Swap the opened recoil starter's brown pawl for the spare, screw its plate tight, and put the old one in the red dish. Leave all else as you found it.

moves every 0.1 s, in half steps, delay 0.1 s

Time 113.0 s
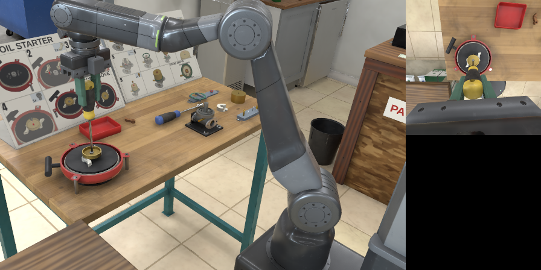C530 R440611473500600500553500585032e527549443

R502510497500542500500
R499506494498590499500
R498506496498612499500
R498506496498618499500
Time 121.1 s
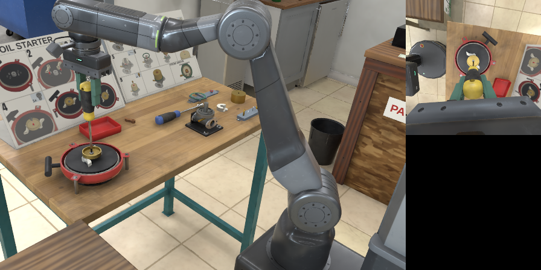C530 R439612475500600500412500548032e526550444

R500494500502418501500
R498496499502398501500
R498498499500394500500
R498498499500394500500
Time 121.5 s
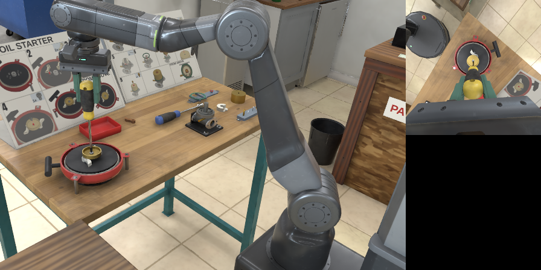C530 R438611475499600500400499491032e526550444

R498498499500394500500
R500498497500394500500
R501498496500394500500
R501498496500394500500
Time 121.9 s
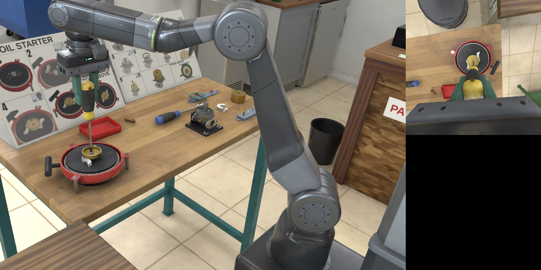C530 R437611475500600500436499423032e525551444

R501498496502394501500
R502498497502394501500
R504496495500394500500
R504498495500394500500
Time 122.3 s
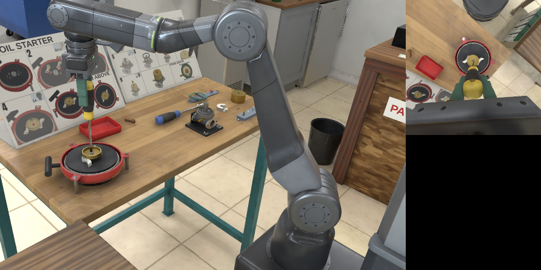C530 R437611474500600500509500400032e525551444

R505498497500394500500
R508498496502396501500
R508498496502402501500
R505504497500438500500
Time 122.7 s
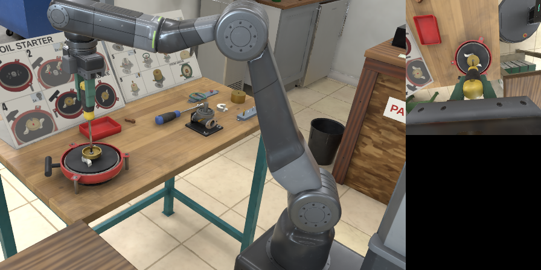C530 R438611473500600500576500435032e525550443

R503510500500484500500
R502510501498542499500
R500508503498586499500
R499508504498606499500
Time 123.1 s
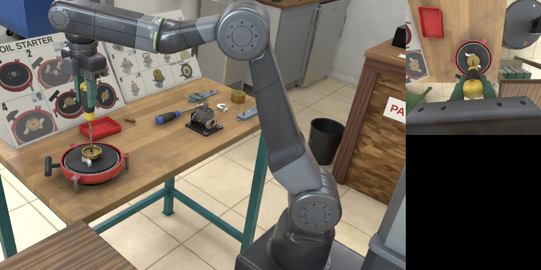C530 R438612473499600500574501433032e526550443

R500508503498612499500
R502508504498612499500
R502508504500604500500
R503508502500568500500
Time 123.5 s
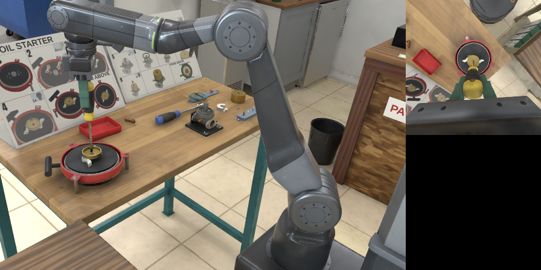C530 R437612474500600500504500400032e525551443

R502508501
R502508501498506499500
hold
hold
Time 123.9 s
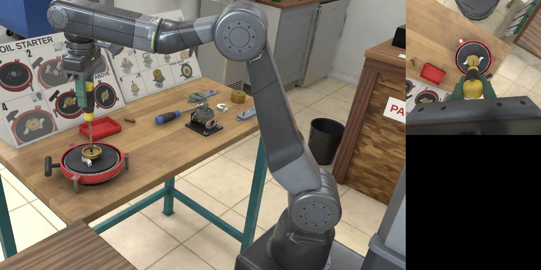C530 R437612474500600500484500401032e525551444

R503508500500524500500
R503508502500546500500
R503508502497554500500
R503508502497556500500
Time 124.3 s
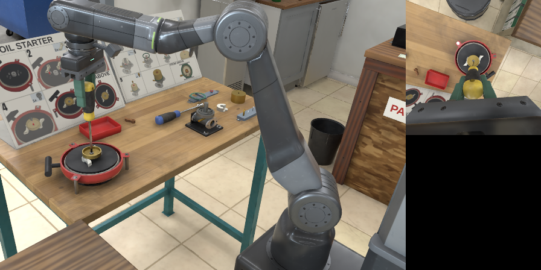C530 R437612475500600500464500407032e525551444

R504508501500556500500
R504508501500556500500
R503508502498556499500
R503508502498556499500
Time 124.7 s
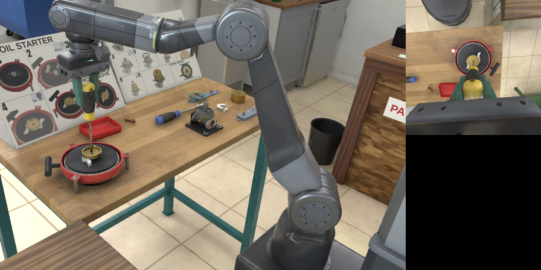C530 R438612475499600501430500428032e525550444

R504508501498556499500
R506506499500556500500
R504506501500558500500
R504508501498558499500
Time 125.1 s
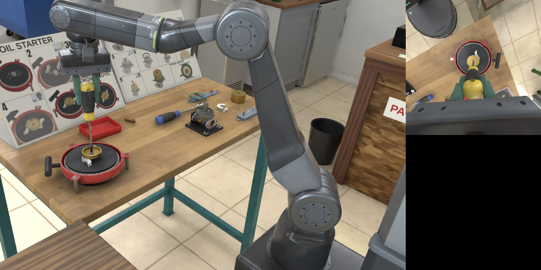C530 R438612475499600501408500461032e525550444

R504508501498558499500
R506506499498558499500
R506506499498558499500
R504506498498556499500
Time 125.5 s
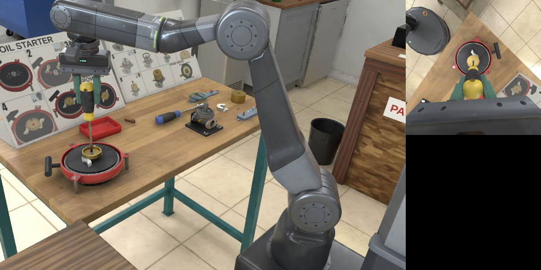C530 R438612475499600500400499500032e526550444

R504506498498544499500
R504506498498532499500
R503498500500498500500
hold
